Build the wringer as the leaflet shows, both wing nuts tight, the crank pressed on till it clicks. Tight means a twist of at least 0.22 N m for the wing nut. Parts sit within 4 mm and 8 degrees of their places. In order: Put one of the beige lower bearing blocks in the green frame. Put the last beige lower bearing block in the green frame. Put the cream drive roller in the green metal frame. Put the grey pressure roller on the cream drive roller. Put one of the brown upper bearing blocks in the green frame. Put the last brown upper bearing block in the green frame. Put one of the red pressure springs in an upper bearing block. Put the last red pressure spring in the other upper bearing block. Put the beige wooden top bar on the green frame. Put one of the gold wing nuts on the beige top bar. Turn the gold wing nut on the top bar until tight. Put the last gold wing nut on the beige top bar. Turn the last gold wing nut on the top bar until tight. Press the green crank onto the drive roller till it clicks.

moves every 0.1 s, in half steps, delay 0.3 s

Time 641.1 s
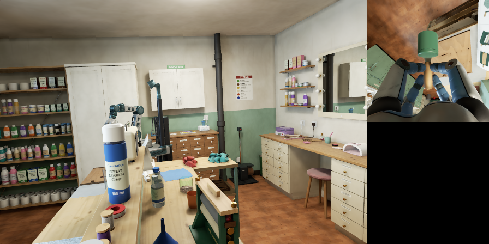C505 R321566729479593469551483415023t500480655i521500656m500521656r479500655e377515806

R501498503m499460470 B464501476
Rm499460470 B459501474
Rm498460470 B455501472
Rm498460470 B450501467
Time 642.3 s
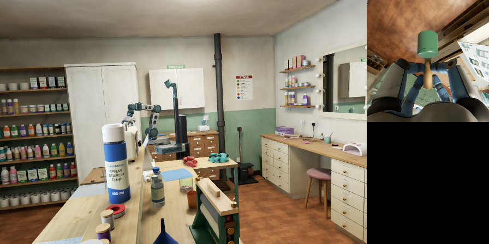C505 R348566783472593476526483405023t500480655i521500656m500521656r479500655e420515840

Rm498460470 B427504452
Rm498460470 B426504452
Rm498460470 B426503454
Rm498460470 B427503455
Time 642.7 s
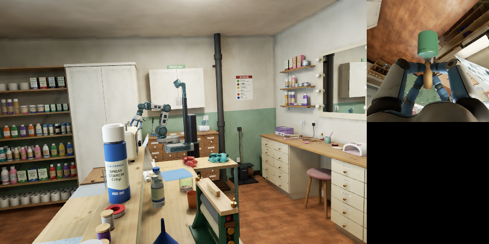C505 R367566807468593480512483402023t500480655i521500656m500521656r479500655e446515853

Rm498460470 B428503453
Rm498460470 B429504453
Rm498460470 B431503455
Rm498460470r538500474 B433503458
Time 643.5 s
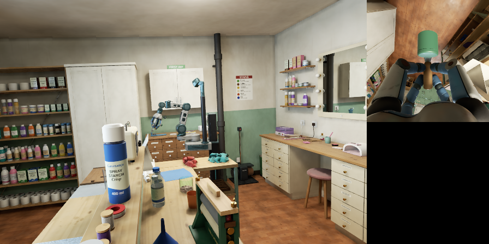C505 R415566846464593490484483403023t500480655i521500656m500521656r479500656e505515869

Rm498460470 B451502468
Rm498460470 B455502471
Rm498460470 B460502475
Rm498460470 B465501479
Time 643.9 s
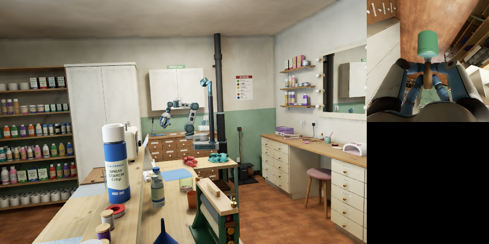C505 R437566858463593494473483405023t500480655i521500656m500521656r479500656e529515870

R498500499m498460470 B470501483
Rm498460470 B475501485
Rm498460470 B481501489
Rm498460470 B487501493
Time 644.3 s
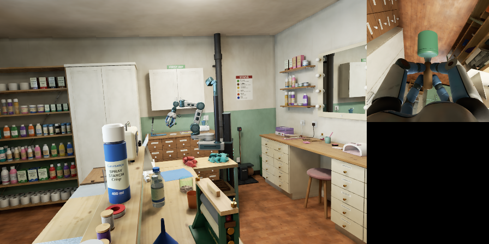C505 R453566864463593497466483407023t500480655i521500656m500521656r479500656e547516869

R498500499m498460470 B493501496
Rm498460470
Rm498460470
Rt499526484m498460470
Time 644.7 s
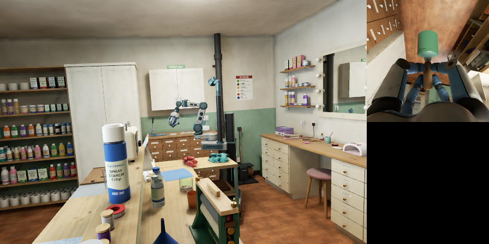C505 R460566866463593498463483409023t500480655i521500656m500521656r479500656e555515868

Rt499526484m497460470
Rt499526484m497460470
Rt499526484m497460470
Rt499526484m497460470
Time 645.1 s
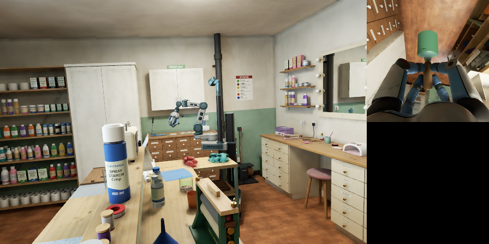C505 R460566866463593498463483409023t500480655i521500656m500521656r479500656e555515868

Rt499526484m497460470
Rt499526484m497460470
Rt499526484m497460470
Rt499526484m497460470 B500500500
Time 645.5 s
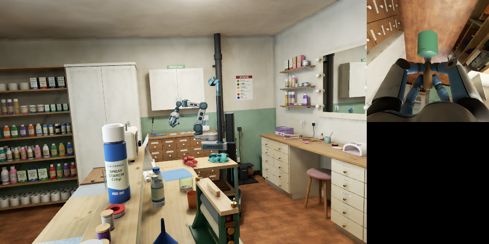C505 R460566866463593498463483409023t500480655i521500656m500521656r479500656e555515868

Rt499526484m497460470 B499500499
Rt499526484i458500466m497460470 B495500496
Rt499526484m497460470 B491500492
Rt499526484m497460470 B488500490
Rt499526484m497460470 B484500489
Rt499526484m497460470 B480500485
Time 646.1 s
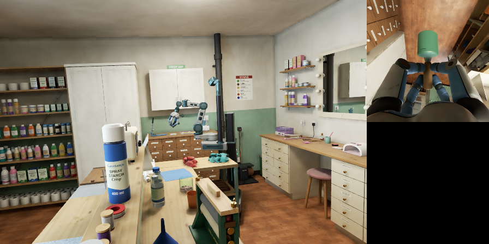C505 R460566867463593498462483409023t500480655i521500656m500521656r479500656e556515868

Rt499526484m497460470 B476500482
Rt499526484m497460470 B473500479
Rt499526484m497460470 B470500475
Rt499526484m497460470 B466501471
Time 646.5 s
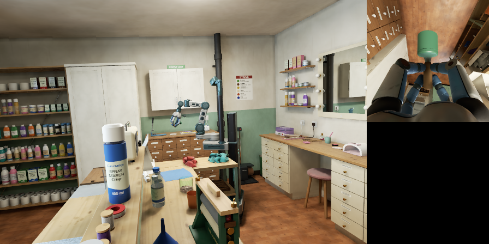C505 R467566871463593500458483411023t500480655i520500656m500521656r479500656e563515867

R502498501t499526484m497460470 B462501468
Rt499526484m497460470 B459501466
R502498501t499526484m497460470 B456501462
Rt499526484m497460470 B453501458
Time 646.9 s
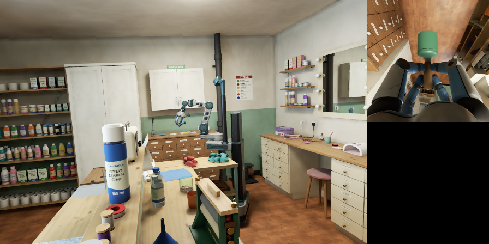C505 R480566878463593503450483415023t500480655i520500656m500521656r479500656e575515865

Rt499526484m497460470 B450501455
Rt499526484m497460470 B447502451
Rt499526484m497460470 B444502447
Rt499526484m497460470 B442503446
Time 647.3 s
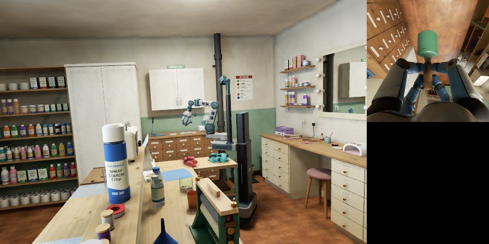C505 R500566884464593508441483421023t500480655i520500656m500521656r479500656e593515861

Rt499526484m497460470 B440503444
Rt499526484m497460470 B437503442
Rt499526484m497460470 B435503441
Rt499526484m497460470 B433504437
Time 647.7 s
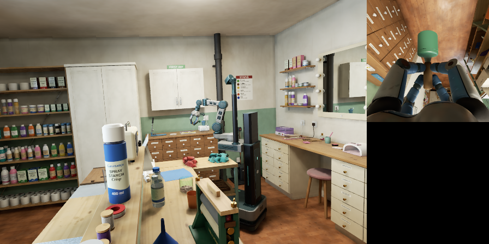C505 R526566889465593513429483431023t500480655i520500656m500521656r479500656e614515852

Rt499526484m497460470 B432504435
Rt499526484m497460470r538499474 B430504436
R500500500t499526484m497460470r538499474 B429504435
Rt499526484m497460470r538499474 B428505433
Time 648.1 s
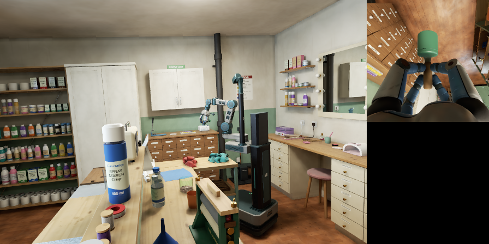C505 R558566890468593519418483446023t500480655i520500656m500521656r479500656e637515837

Rt499526484m497460470r538499474 B427505431
Rt499526484m497460470r538499474 B425505432
Rt499526484m497460470r538499474 B425505432
Rt499526483m497460469r538499474 B425505431
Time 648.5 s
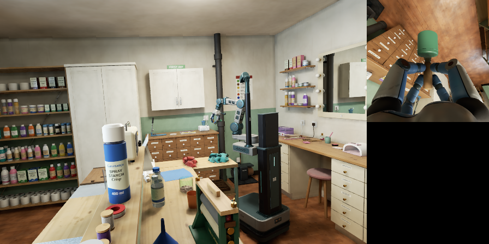C505 R592566885473593525409483463023t500480655i520500656m500521656r479500656e659515817

Rt499526483m497460469r538499474 B425505431
Rt499526484m497460470r538499474 B424505431
Rt499526484m497460470r538499474 B424505431
Rt499526484m497460470r538499474 B425506431
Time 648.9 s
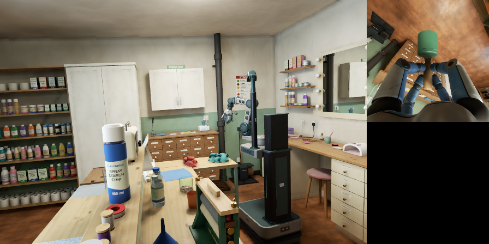C505 R626566872479593531403483483023t500480655i520500656m500521656r479500656e677515791

Rt499526484m497460470r538499474 B426506432
Rt499526484m497460470r538499474 B427505435
Rt499526484m497460470r538499474 B428505437
R498498499t499526484m497460470r538499474 B429505436
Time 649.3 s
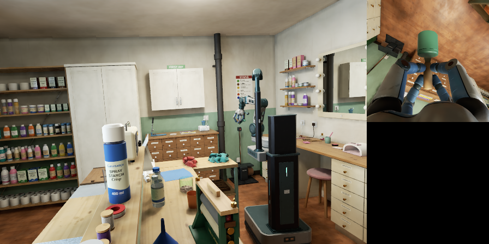C505 R657566852486593534402483505023t500480655i520500656m500521656r479500656e689515762

Rt499526484m497460470r538499474 B430505437
Rt499526484m497460470r538499474 B431504440
Rt499526484m497460470r538499474 B433504442
Rt499526484i458499466m497460469r538499474 B435504444
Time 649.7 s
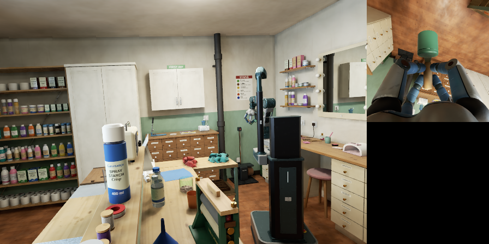C505 R681566826493593537405483525023t500480655i520500656m500521656r479500656e695515732

Rt499526484i458499466m496460469r538499474 B438504445
Rt499526484i458499466m496460469r538499474 B440503448
Rt499526484m496460470r538499474 B442503451
Rt499526484m496460470r538499474 B444503452
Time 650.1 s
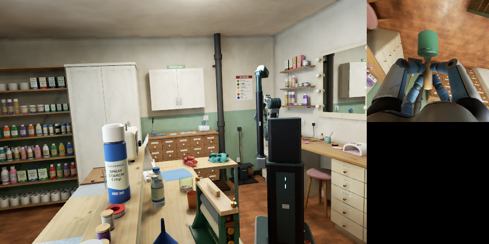C505 R699566799500593537411483543023t500480655i520500656m500521656r479500656e694515703

Rt499526484i458499466m496460469r538499474 B447502454
Rt499526484i458499466m496460469r538499474 B450502458
Rt499526484i458499466m496460469r538499474 B453502460
Rt499526484i458499466m496460469r538499474 B456502461
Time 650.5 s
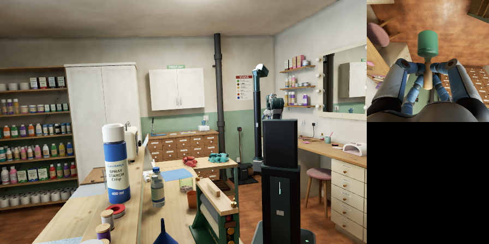C505 R710566772507593537420483557023t500480655i520500656m500521656r479500656e689515679

Rt499526484i458499466m496460469r538499474 B459501465
Rt499526484i458499466m496460469r538499474 B462501469
R497500501t499526484i458499466m496460469r538499474 B466501471
Rt499526484i458499466m496460469r538499474 B469501474
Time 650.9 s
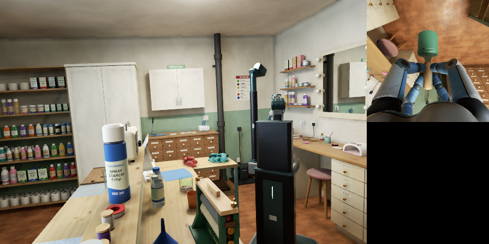C505 R715566750511593536428483567023t500480655i520500656m500521656r479500656e682515660

Rt499526484i458499466m496460469r538499474 B473500478
Rt499526484i458499466m496460469r538499474 B477500481
Rt499526484i458499466m496460469r538499474 B480500483
Rt499526484i458499466m496460469r538499474 B483500485
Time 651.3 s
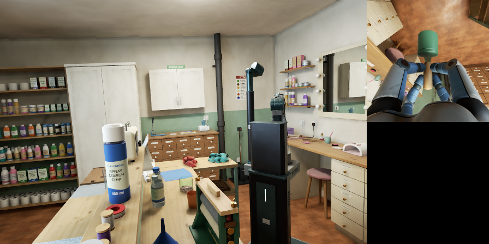C505 R717566733515593534435483574023t500480655i520500656m500521656r479500656e675515647

R498498499t499526484i458499466m496460469r538499474 B487500488
Rt499526484i458499466m496460469r538499474 B492500491
Rt499526484i458499466m496460469r538499474 B495500494
Rt499526484i458499466m496460469r538499474
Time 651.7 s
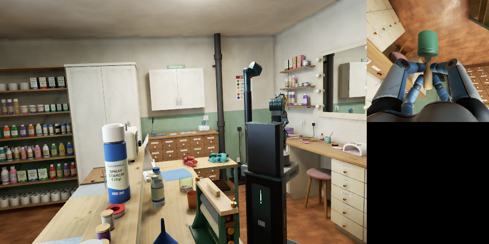C505 R716566723517593533439483577023t500480655i520500656m500521656r479500656e670515640

Rt499526484i458499466m496460469r538499474
Rt499526484i458499466m496460469r538499474
Rt499526484i458499466m496460469r538499474
Rt499526484i458499466m496460469r538499474
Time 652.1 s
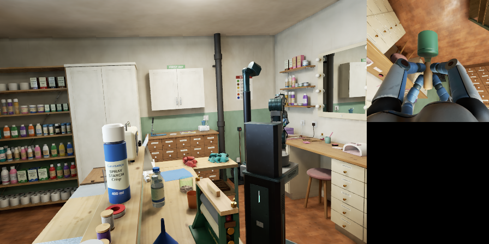C505 R716566721517593533440483578023t500480655i520500656m500521656r479500656e669515637

Rt499526484i458499466m496460469r538499474
Rt499526484i458499466m496460469r538499474
Rt499526484i458499466m496460469r538499474
Rt499526484i458499466m496460469r538499474
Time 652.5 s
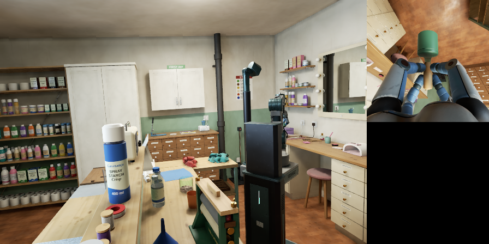C505 R716566721517593533440483578023t500480655i520500656m500521656r479500656e669515637

Rt499526484i458499466m496460469r538499474
Rt499526484i458499466m496460469r538499474
Rt499526484i458499466m496460469r538499474 B500500502
Rt499526484i458499466m496460469r538499474 B499500506
Rt499526484i458499466m496460469r538499474 B498500513
Rt499526484i458499466m496460469r538499474 B497500519
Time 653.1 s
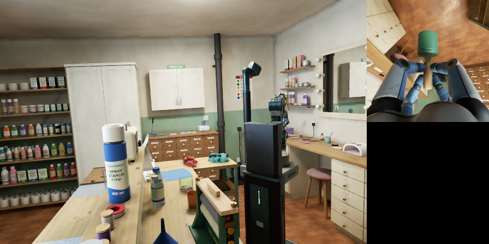C505 R716566721517593533440483578023t500480655i520500656m500521656r479500656e669515637

Rt499526484i458499466m496460469r538499474 B496500525
Rt499526484i458499466m496460469r538499474 B495500529
R498498499t499526484i458499466m496460469r538499474 B494500534
Rt499526484i458499466m496460469r538499474 B494500539
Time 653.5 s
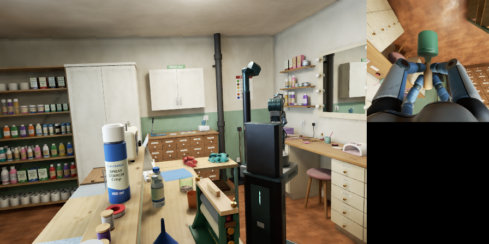C505 R711566722516593534437483576023t500480655i520500656m500521656r479500656e667515637

Rt499526484i458499466m496460469r538499474 B493500544
Rt499526484i458499466m496460469r538499474 B492500549
R498500499t499526484i458499466m496460469r538499474 B491500553
Rt499526484i459499466m496460469r538499474 B491499558
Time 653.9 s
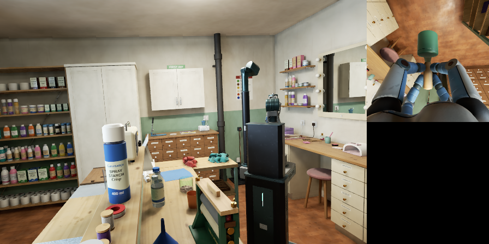C505 R696566726512593535429483569023t500480655i520500656m500521656r479500656e662515637

Rt499526484i459499466m496460469r538499474 B490499562
R500498500t499526484i459499466m496460469r538499474 B489499566
Rt499526484i459499466m496460469r538499474 B488499569
Rt499526484i459499467m496460469r538499474 B488499573
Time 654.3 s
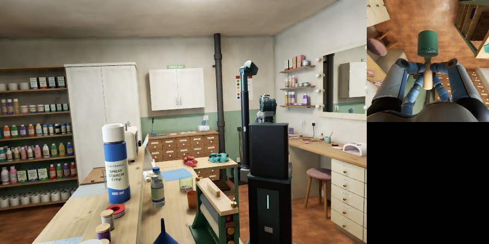C505 R673566730506593537419483556023t500480655i520500656m500521656r479500656e655515636

Rt499526484i459499467m496460469r538499474 B488499576
Rt499526484i459499467m496460469r538499474 B487499578
Rt499526484i459499467m496460469r538499474 B487499580
Rt499526484i459499467m496460469r538499474 B486499583
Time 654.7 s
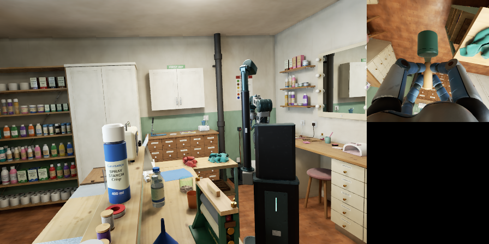C505 R644566728499593537409483538023t500480655i520500656m500521656r479500656e645515633

Rt499526484i459499467m496460469r538499474 B486499585
Rt499526484i459499467m495460469r538499474 B486499586
Rt499526484i459499467m495460469r538499474 B486499587
Rt499526484i459499467m495460469r538499474 B486499587
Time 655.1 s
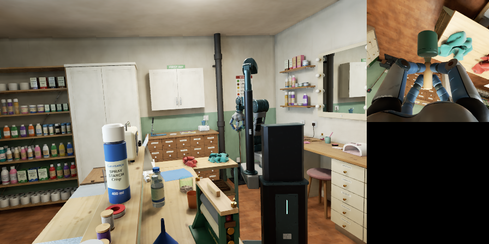C505 R611566718490593536403483515023t500480655i520500656m500521656r479500656e636515626

R501498498t499526484i459499467m495460469r538499474 B486499588
Rt499526484i459499467m495460469r538499474 B485499588
Rt499526484i459499467m495460469r538499474 B485499587
Rt499526484i459499467m495460469r539499474 B486499586
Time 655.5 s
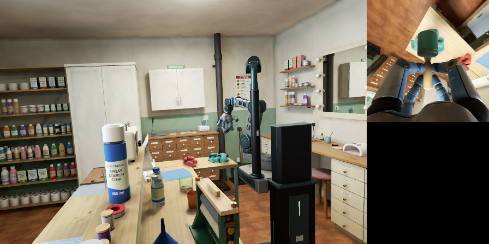C505 R579566699481593532402483490023t500480655i520500656m500521656r479500656e627515617

Rt499526484i459499467m495460469r539499474 B486498586
Rt499526484i459499467m495460469r539499474 B486498584
Rt499526484i459499467m495460469r539499473 B487498581
Rt499526484i459499467m495460469r539499473 B487498578
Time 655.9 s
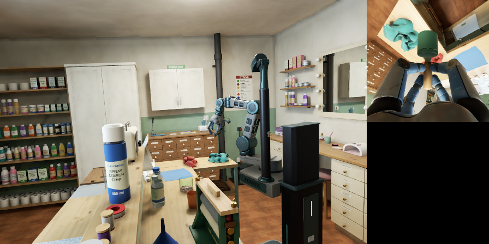C505 R554566673473593526408483465023t500480655i520500656m500521656r479500656e621515605

Rt499526484i459499467m495460469r539499473 B488499576
Rt499526484i459499467m495460469r539499473 B488499572
Rt499526484i459499467m495460469r539499473 B488499569
Rt499526484i459499467m495460469r539499473 B489499566
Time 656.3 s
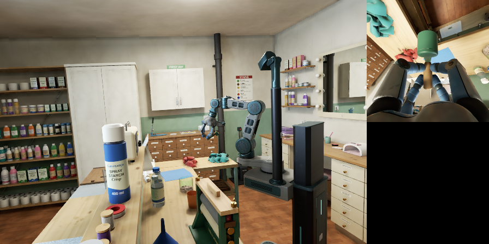C505 R537566643468593519419483443023t500480655i520500656m500521656r479500656e618515593

Rt499526484i459499467m495460469r539499473 B490499563
R499500502t499526484i459499467m495460469r539499473 B490499559
Rt499526484i459499467m495460469r539499473 B491499554
Rt499526484i459499467m495460469r539499473 B492499550
